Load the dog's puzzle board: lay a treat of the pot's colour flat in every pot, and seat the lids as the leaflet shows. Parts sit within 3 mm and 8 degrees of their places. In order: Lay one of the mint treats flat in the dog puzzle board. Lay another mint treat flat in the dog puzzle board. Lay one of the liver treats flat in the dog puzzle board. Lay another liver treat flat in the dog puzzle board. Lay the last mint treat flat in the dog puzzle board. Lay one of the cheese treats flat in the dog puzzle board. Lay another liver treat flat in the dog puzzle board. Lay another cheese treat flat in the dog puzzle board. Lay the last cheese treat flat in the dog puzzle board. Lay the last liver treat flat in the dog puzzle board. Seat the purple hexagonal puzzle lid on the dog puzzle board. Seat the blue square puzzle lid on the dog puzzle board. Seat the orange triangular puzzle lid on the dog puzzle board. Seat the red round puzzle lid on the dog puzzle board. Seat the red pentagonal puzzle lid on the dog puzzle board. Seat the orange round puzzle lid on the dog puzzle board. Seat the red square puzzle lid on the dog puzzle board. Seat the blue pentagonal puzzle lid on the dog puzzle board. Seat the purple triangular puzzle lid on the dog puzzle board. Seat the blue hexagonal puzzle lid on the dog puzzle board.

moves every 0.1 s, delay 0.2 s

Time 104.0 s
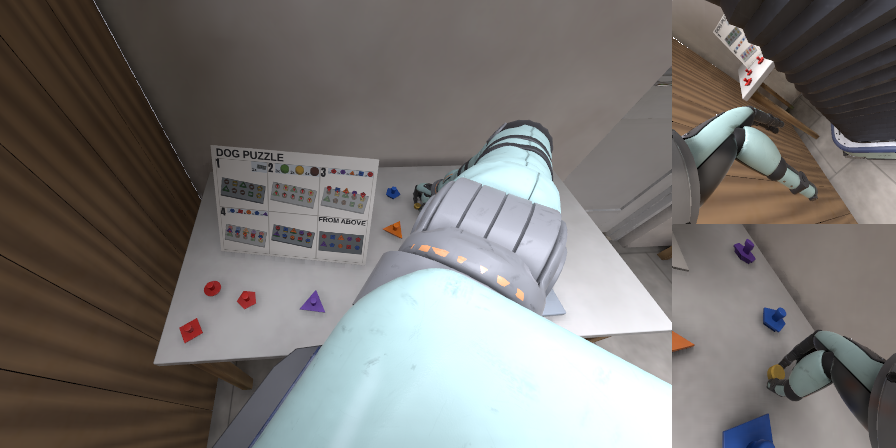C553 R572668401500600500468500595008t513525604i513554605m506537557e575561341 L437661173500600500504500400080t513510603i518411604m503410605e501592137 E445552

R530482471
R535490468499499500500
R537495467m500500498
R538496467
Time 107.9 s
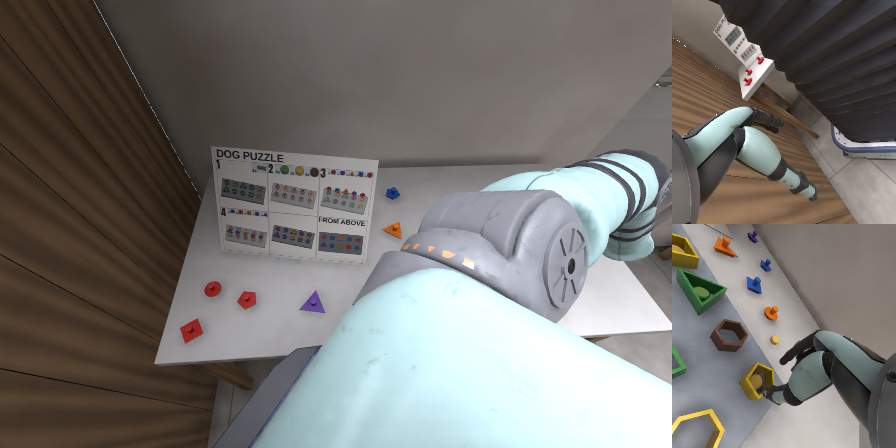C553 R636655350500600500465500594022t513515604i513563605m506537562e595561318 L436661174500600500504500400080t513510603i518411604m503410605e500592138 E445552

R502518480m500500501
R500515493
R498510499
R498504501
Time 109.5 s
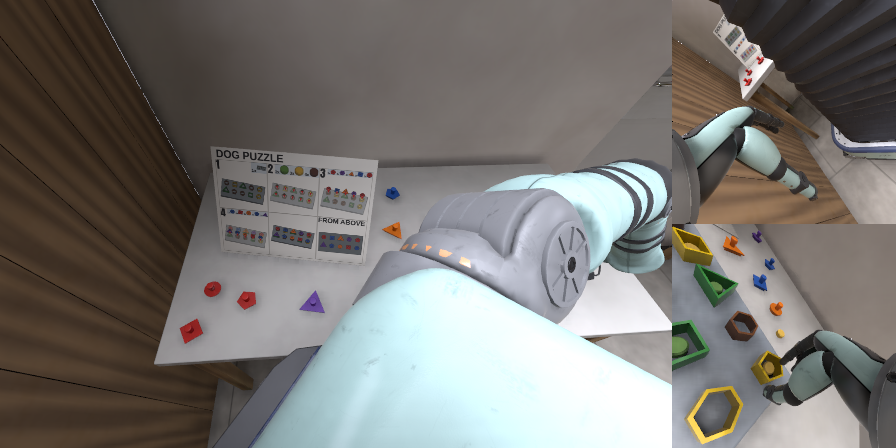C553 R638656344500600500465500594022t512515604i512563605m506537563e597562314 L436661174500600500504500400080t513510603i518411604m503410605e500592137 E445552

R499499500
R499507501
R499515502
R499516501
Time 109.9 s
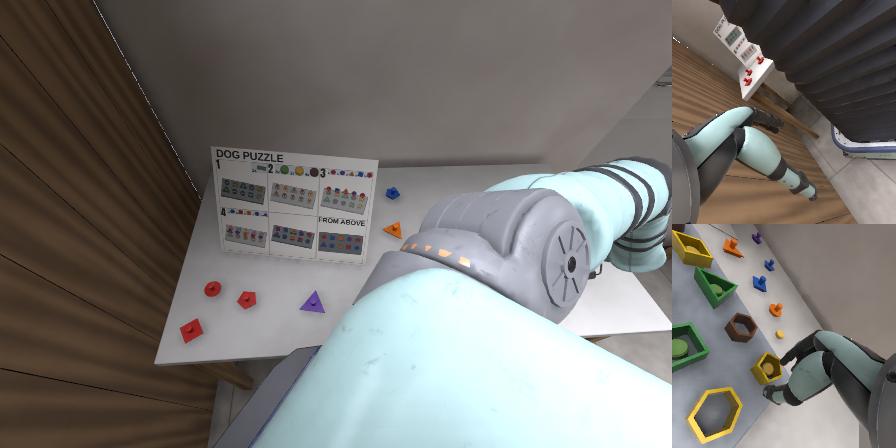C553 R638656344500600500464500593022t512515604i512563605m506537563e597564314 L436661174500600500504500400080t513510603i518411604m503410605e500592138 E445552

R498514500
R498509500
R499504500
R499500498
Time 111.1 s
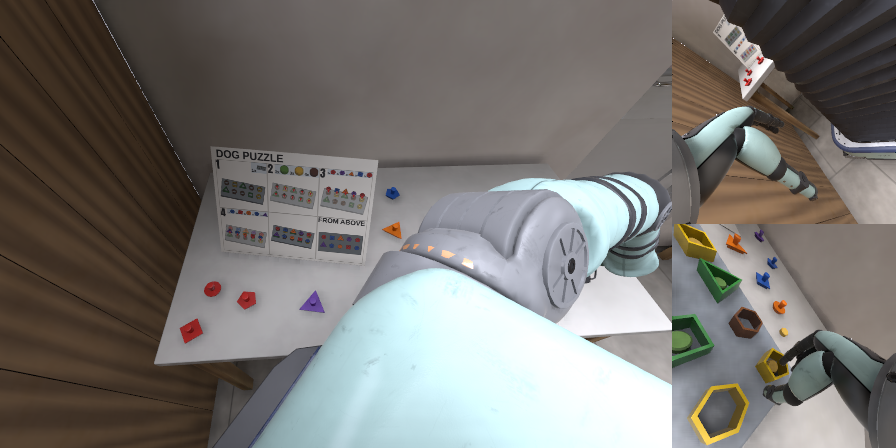C553 R638656344500600501464500593022t512515604i513563606m506537563e597562315 L436661174500600500504500400080t513510603i518411604m503410605e500592138 E445552

hold
R494495511500505500500t500498501i499503500
R487494524500510500500t500495501i499506500
R481498534500512500500t500495500
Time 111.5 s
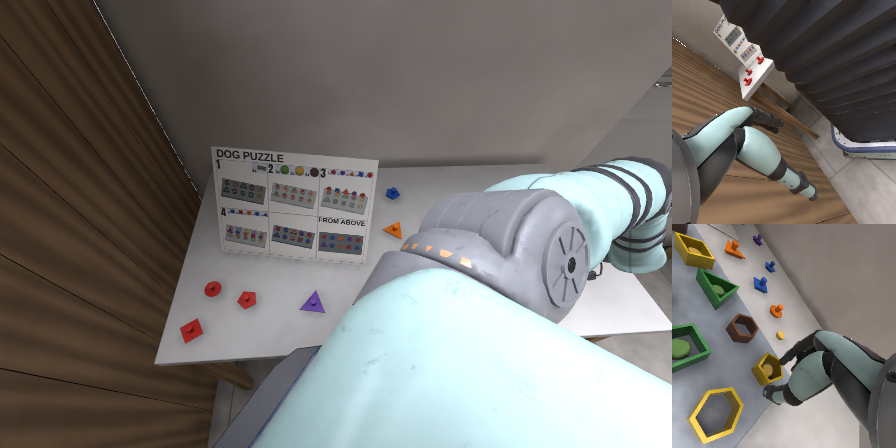C553 R637655344500600500465500594022t512515604i513563606m506537563e596561317 L436661174500600500504500400080t513510603i518411604m503410605e500592138 E445552

R477503541500513500500i500503500
R476507544499513500500
R476510542499513500500
R479511536500513499500
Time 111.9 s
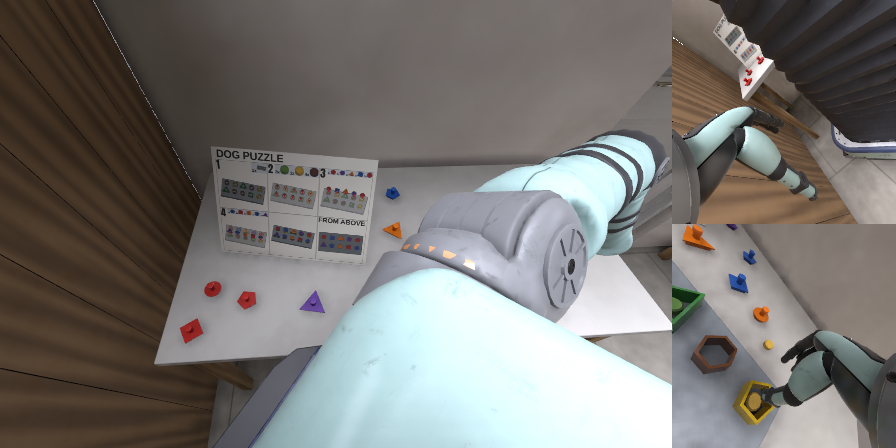C553 R630656360499600500483499599030t512510604i512569606m506537563e591557325 L436662174500600500504500400080t513510603i518411604m503410605e500592137 E445552

R483510529501512499500
R491507518500507499500
R498505508
R500502502
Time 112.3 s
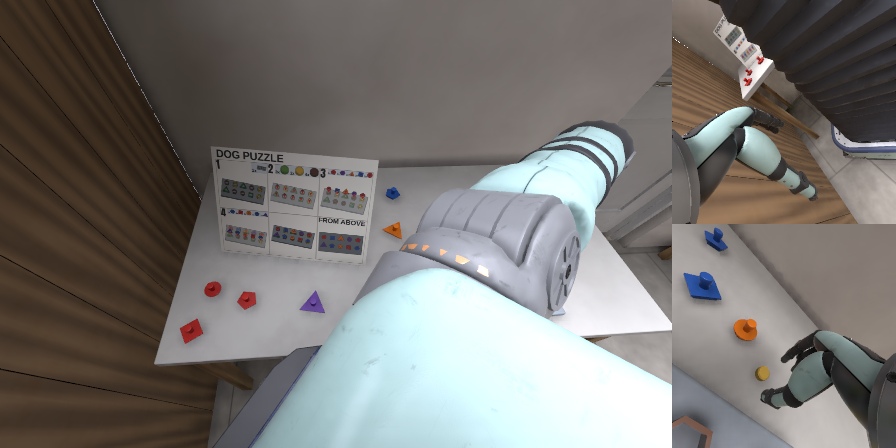C553 R622662375500600500501500600031t512510604i512569606m506537563e588560329 L436661174500600500504500400080t513510603i518411604m503410605e500592137 E445552

R500500500501500500500
hold
hold
hold
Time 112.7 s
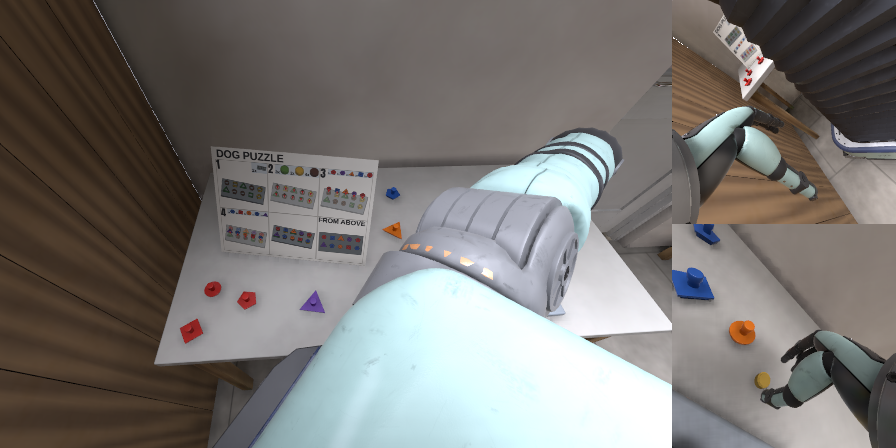C553 R622663376500600500502500600031t512510604i512569606m506537563e587561329 L436661174500600500504500400080t513510603i518411604m503410605e500592137 E445552

R499511500t500507500i500495499
R499523501t500512500i500489499
R499520500t500512500i500488500
R499512500t500511500i500488500
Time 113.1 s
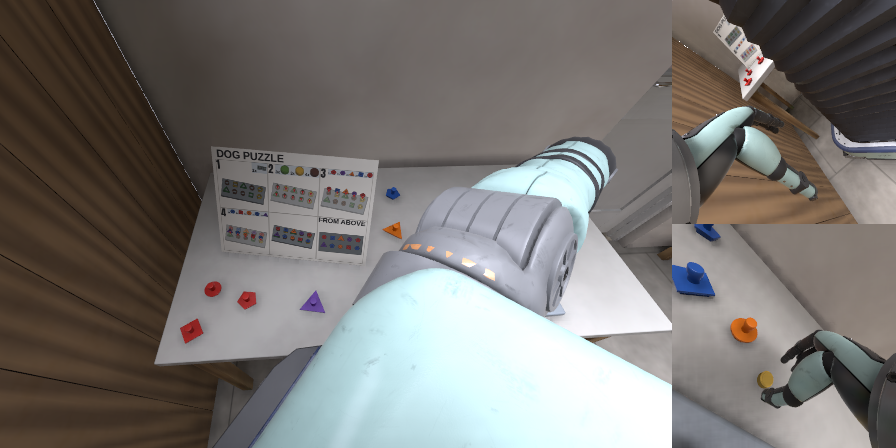C553 R622668376500600500501500600023t512515604i512564605m506537563e587568327 L436662174500600500504500400080t513510603i518411604m503410605e500592137 E445552

R499505499t500510500i501488500
R499501499t500509500i500494500
Rt501505498i501492497m500500499
R499500499499500500500t502514495i503484494m500500497
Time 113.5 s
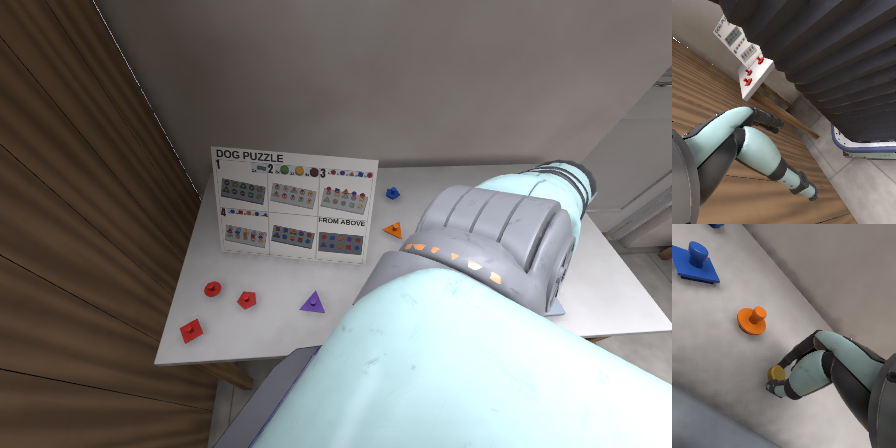C553 R622672376500600501502499600010t512523605i512555606m506537563e586573326 L436662174500600500504500400080t513510603i518411604m503410605e500592137 E445552

R499500500t502520491i504477490
Rt502521492i504479491m500500497
R498497500500499499500t502523492i504478491m500500497
R498486499500493499500
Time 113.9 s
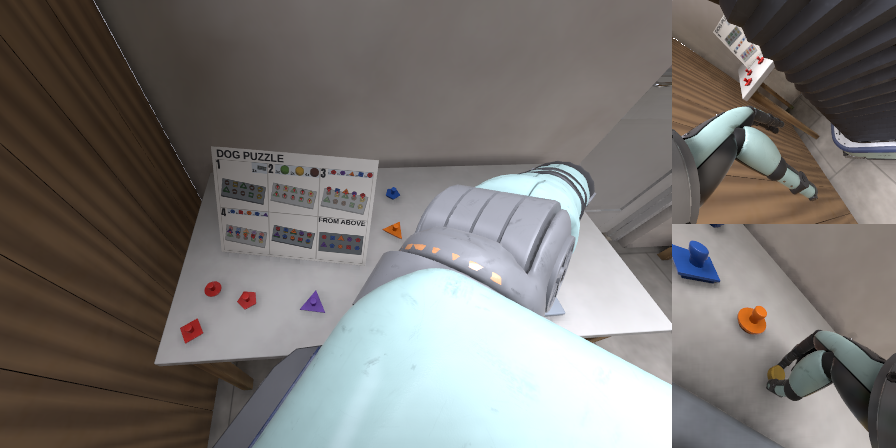C553 R623672376500600500502500600009t513524604i513553605m506537560e586574326 L436661174500600500504500400080t513510603i518411604m503410605e500592137 E445552

R500474497500487500500t503523492m500500497
R504469484500484500500
R507470470500484500500
R510476459500485501500m500500498
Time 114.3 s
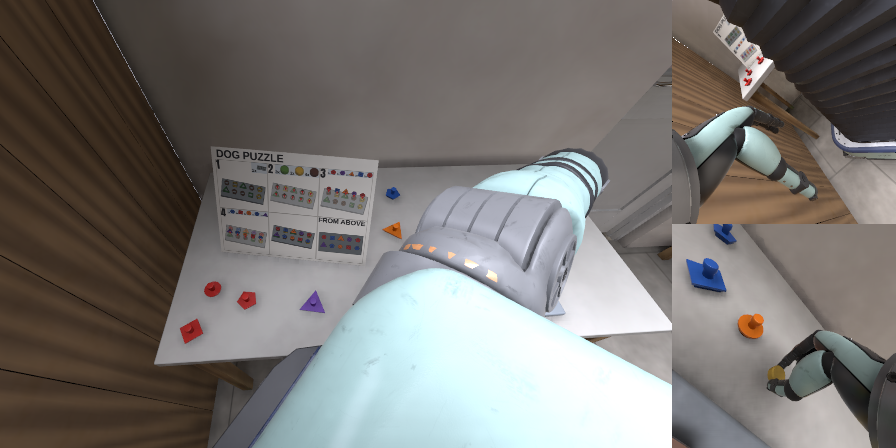C553 R623664373501600500485500599009t512524604i513553605m506537556e588565327 L436661174500600500504500400080t513510603i518411604m503410605e500592137 E445552

R511483452500486501500e510489491
R512489448499487501500e510495487
R513493448499487500500m500501498
R514497448500487500500
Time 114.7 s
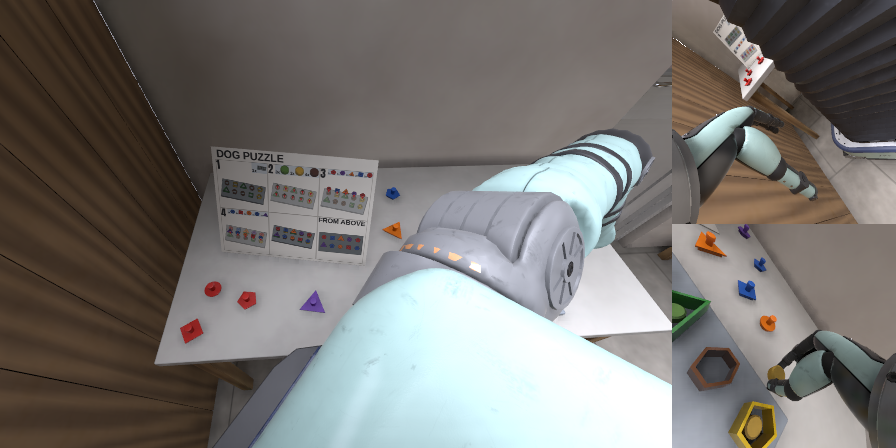C553 R628657354500600500465500594009t512524604i513553605m506537554e593558323 L436662174500600500504500400080t513510603i518411604m503410605e500592138 E445552

R515499450500487500500
R515500457500487500500
R513502466500488500500
R507505480499493500500
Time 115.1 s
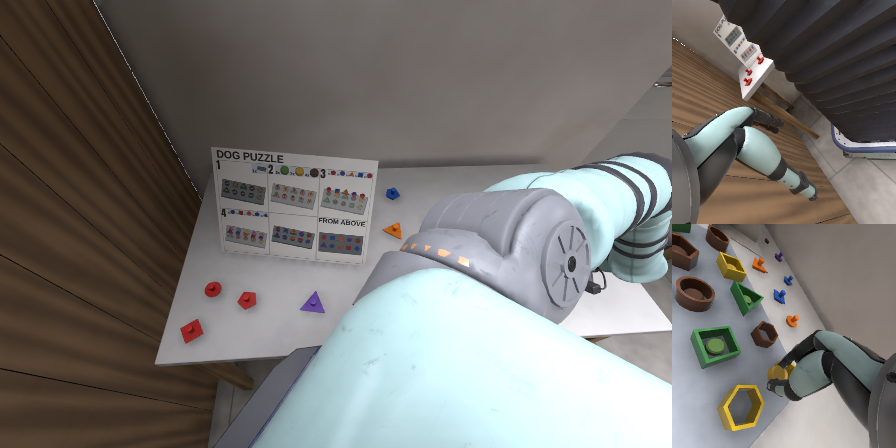C553 R635657333501600500447500585009t512524604i513553605m506538553e598562312 L436662174500600500504500400080t513510603i518411604m503410605e500592138 E445552

R501507494
R499506500500500500500
R498505501
hold
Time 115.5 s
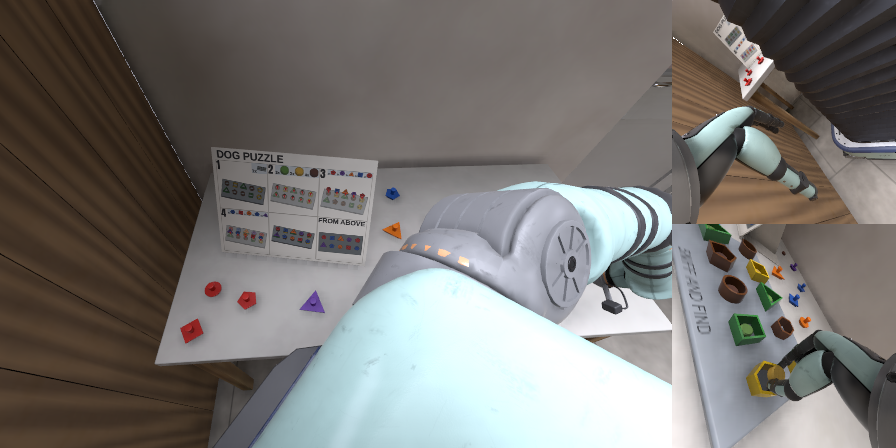C553 R637660328500600500441500581009t512524604i513553605m506538553e599569306 L436662174500600500504500400080t513510603i518411604m503410605e500593138 E445552

hold
R499498499
hold
hold
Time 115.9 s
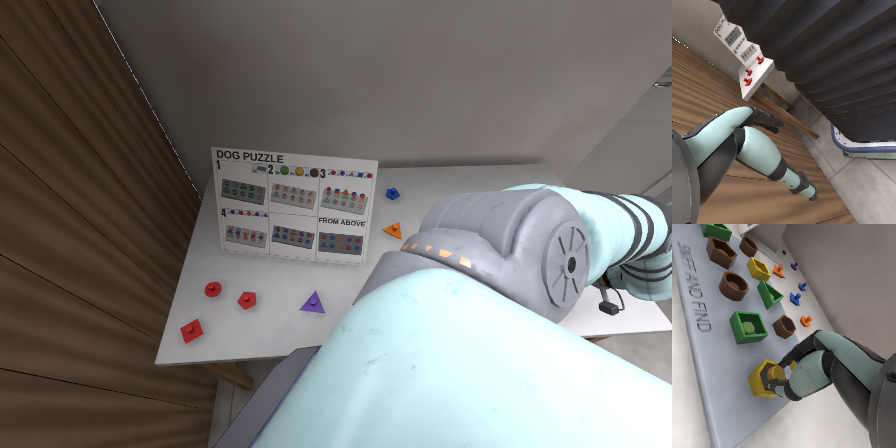C553 R637661328500600500442500581009t512524604i513553605m506538553e598570306 L436662174500600500504500400080t513510603i518411604m503410605e500592138 E445552

hold
R499499500t502512497i502489497
Rt499500500i500499500
R499499500t500499500i500501500
Rt500499500i500501500
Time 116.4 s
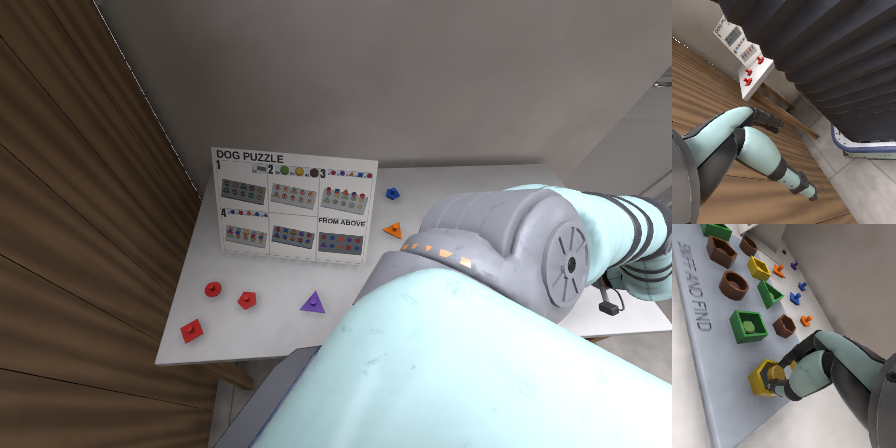C553 R637661328500600500442500581010t512523604i513554605m506538553e598571305 L436662174500600500504500400080t513510603i518411604m503410605e500592138 E445552

Rt500498500i500502500
Rt500497500i500502500
R498497500t501492500i500508500m500499503
R498495500t501491500i500509500m500500505
R499486500t501494500i500508500m500500505
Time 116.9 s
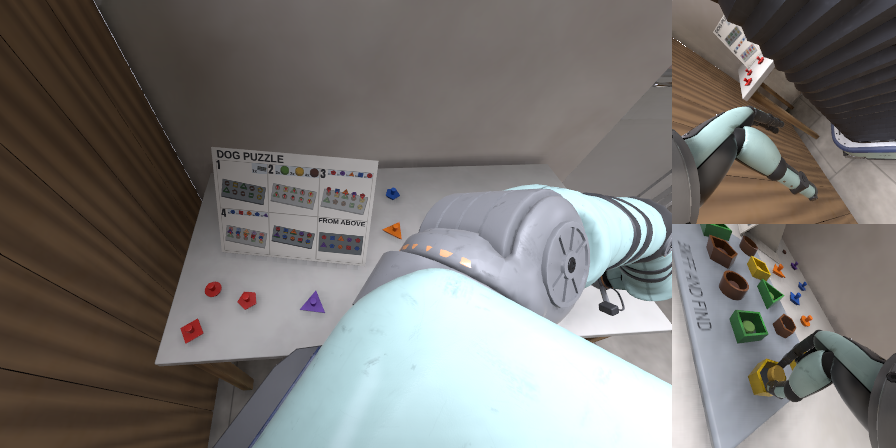C553 R637661328500600500442500581014t512521604i513556605m506538553e598570306 L436662174500600500504500400080t513510603i518411604m503410605e500592138 E445552

R499477500t500499500i500502500m499500505
R498483499m499499504
Rm500499504
R498497500
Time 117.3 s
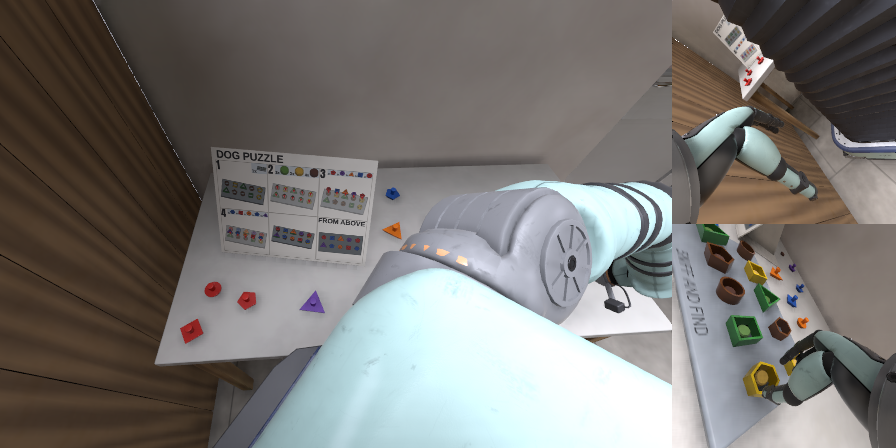C553 R637656328501600500442500581024t513514604i513564605m505537559e599563309 L436662174500600500504500400080t513510603i518411604m503410605e500592138 E445552

hold
R499498500
hold
R499500498500501500500
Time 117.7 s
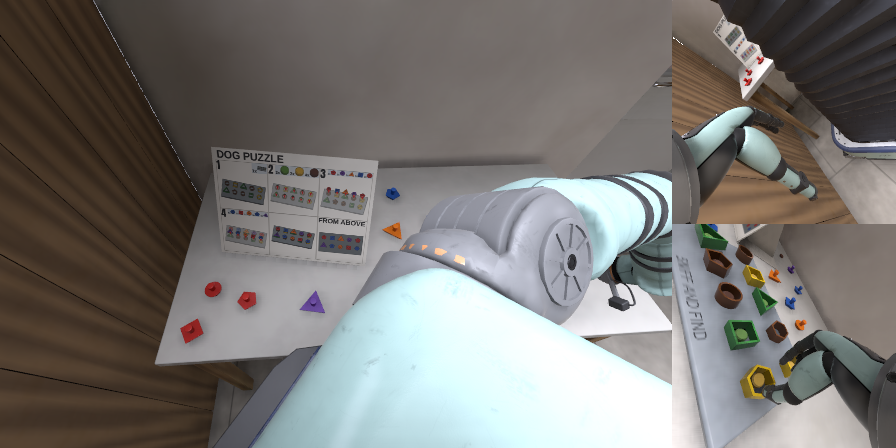C553 R637655328500600500442500581023t513515604i513564606m506536562e599563309 L436662174500600500504500400080t513510603i518411604m503410605e500592138 E445552

R502508489500507500500
R506517482500513500500
R505518487500510500500
R501515495500504499500
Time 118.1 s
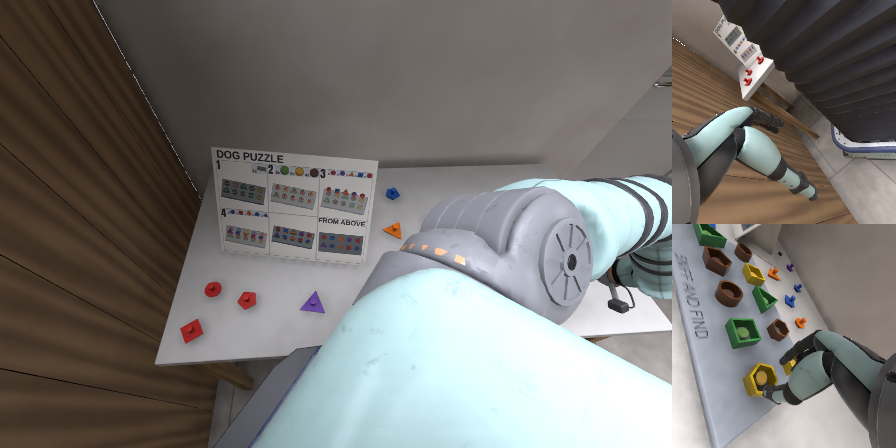C553 R638658325500600500448500585023t513515604i513564606m506536562e600567305 L436662174500600500504500400080t513510603i518411604m503410605e500592138 E445552

R498509499
R498504500
R500500499
R502500498
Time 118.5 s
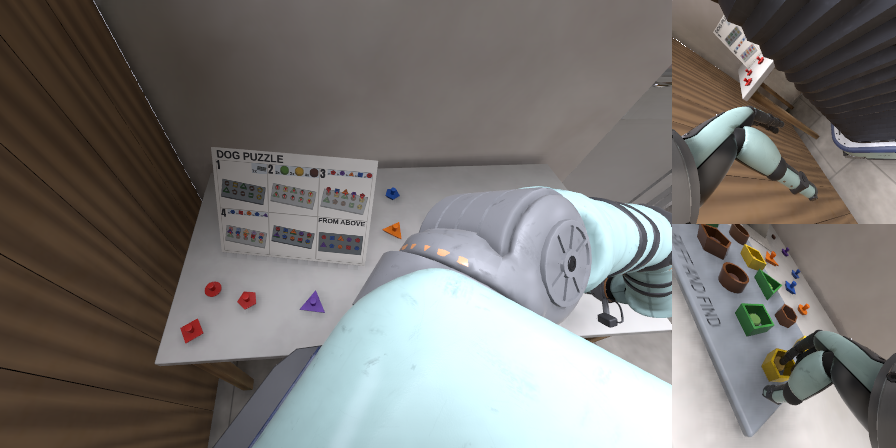C553 R639664323500600500453500588022t513515604i513563605m506536562e599572302 L436662174500600500504500400080t513510603i518411604m503410605e500593138 E445552

R501500498
R500497499
R499482500i500499500
R499469500
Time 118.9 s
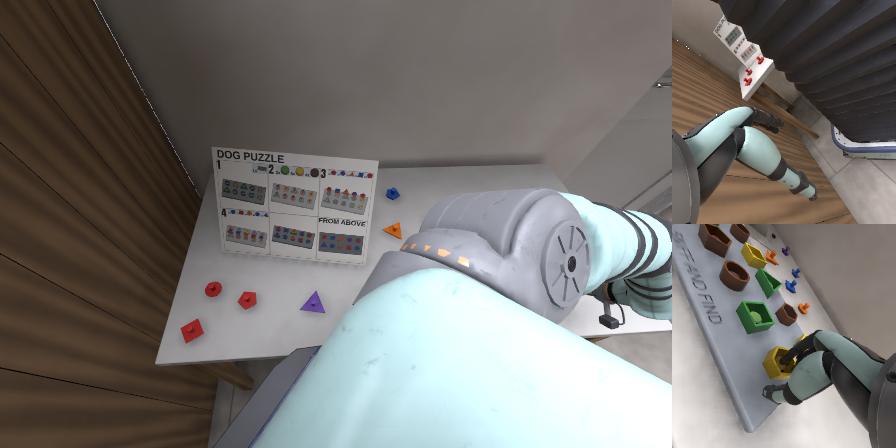C553 R640664322500600500453500588023t513515604i513564605m506536562e599572301 L436662174500600500504500400080t513510603i518411604m503410605e500592138 E445552

R498475500
hold
hold
hold
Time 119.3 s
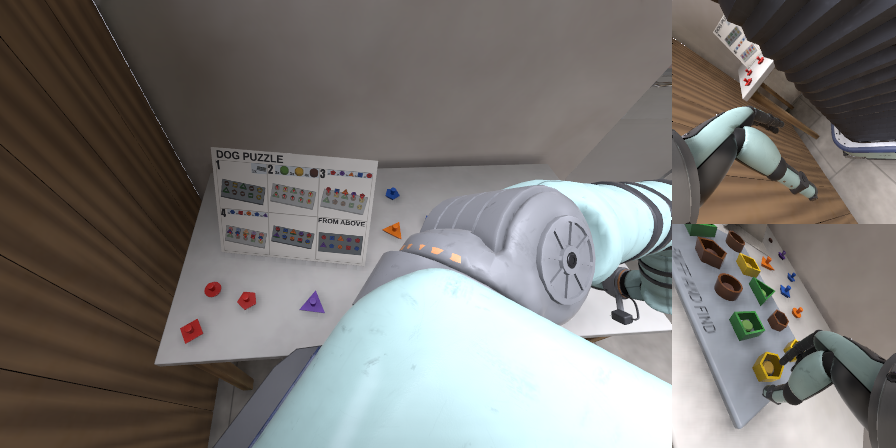C553 R640656322501600500453500588022t513515604i513563605m506536562e601562306 L436662174500600500504500400080t513510603i518411604m503410605e500593138 E445552

R496488508500496500500t500498500i500503500
R492477517500492500500t500495500i500506500
R485474529500491500500e492480527
R479476538500490501500
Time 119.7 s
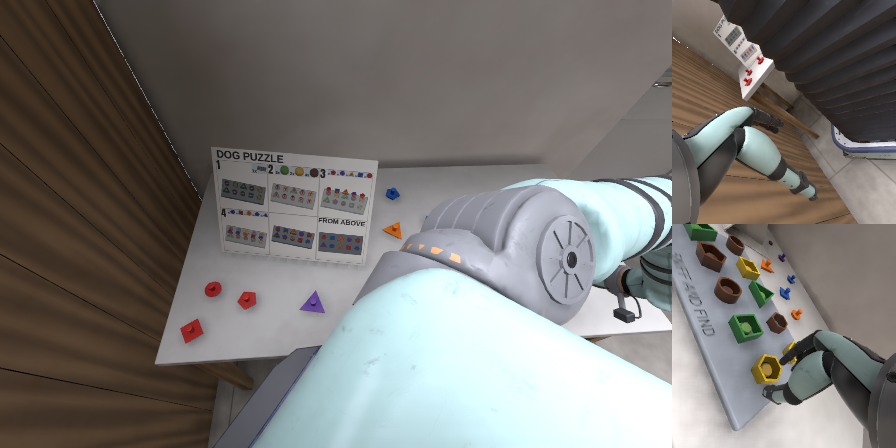C553 R639653325501600500450500586024t513514604i513564605m506536562e600558310 L436662174500600500504500400080t513510603i518411604m503410605e500592138 E445552

R475478542500490500500t500498500
R472480541500490500500
R470480539500490501500
R468480538500491501500
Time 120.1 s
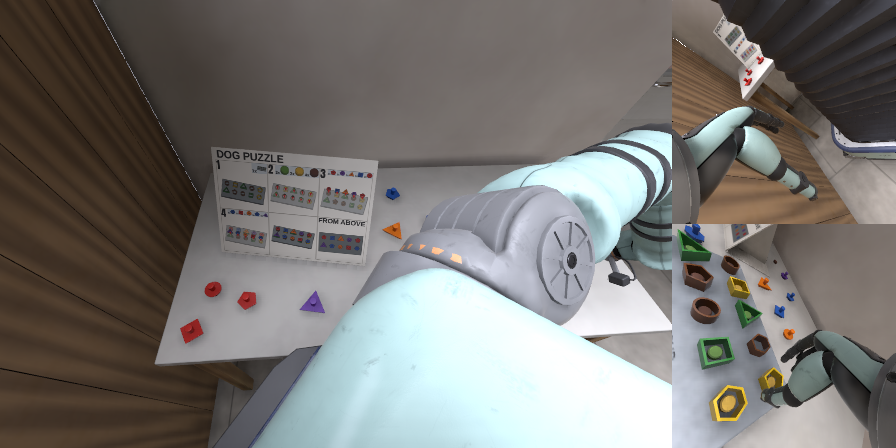C553 R631643341501600500438500578030t513510604i513569605m506536562e594548323 L436662174500600500504500400080t513510603i518411604m503410605e500592138 E445552

R466481536500491500500
R464480534500490500500
R463479533500490501500
R462479531500490501500
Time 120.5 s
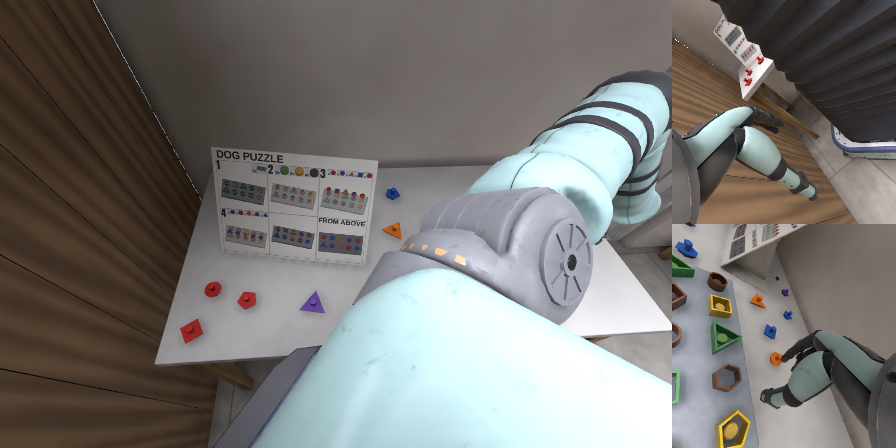C553 R617635357501600500427500568030t513510604i513569605m506536562e585538333 L436662174500600500504500400080t513510603i518411604m503410605e500592138 E445552

R461479529499490500500
R460478528499491500500
R459477526500491500500
R459477525500490501500
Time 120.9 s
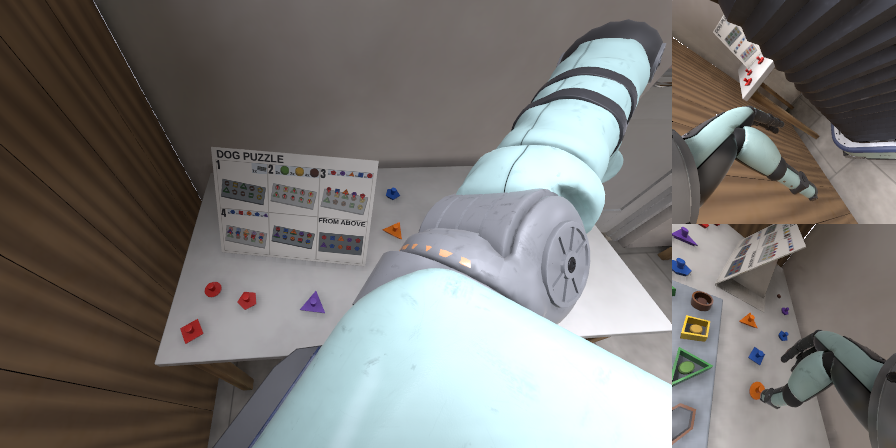C553 R601627371501600500418501557030t513510604i513569605m506536562e575529340 L436662174500600500504500400080t513510603i518411604m503410605e500592137 E445552

R459476524500490501500
R458476523500490501500
R458475522500490500500
R460475521500491500500
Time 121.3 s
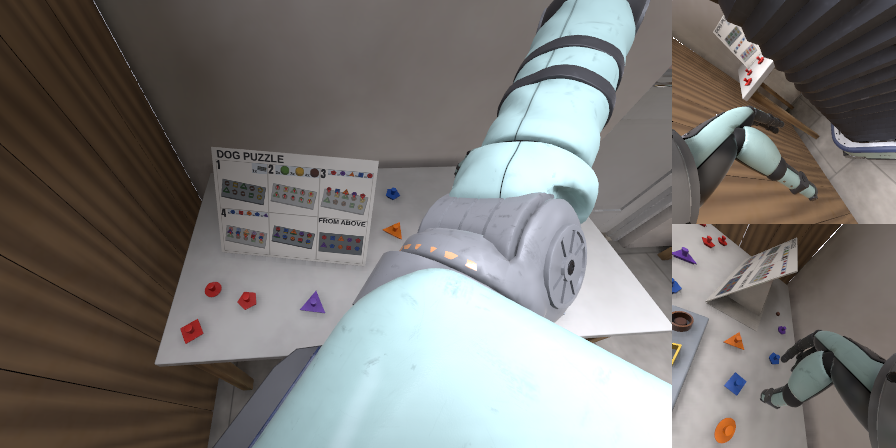C553 R583617382500600500410500544030t513510604i513569605m506536562e566520343 L436662174500600500504500400080t513510603i518411604m503410605e500592137 E445552

R465479518500491501500
R474484513500491500500
R486490507500494500500
hold
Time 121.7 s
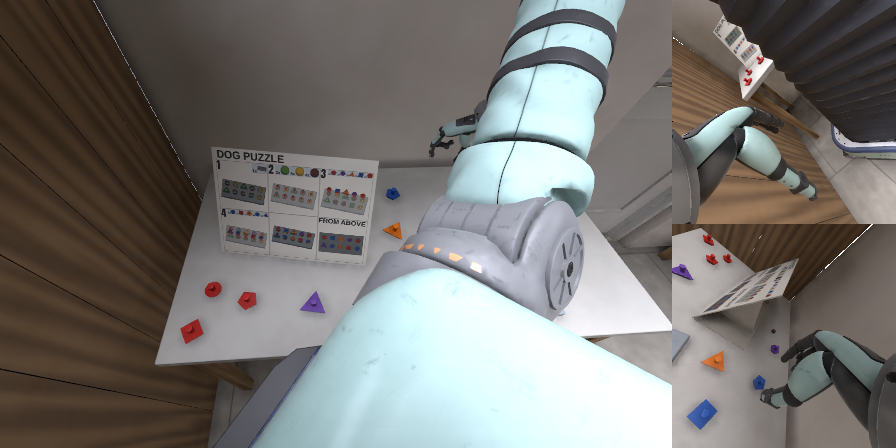C553 R568608391500600500405500531030t513510604i513569605m506536562e560515343 L437662174500600500504500400080t513510603i518411604m503410605e501592137 E445552

hold
R499499499
hold
R498501500e500503500 L499502499e497498493
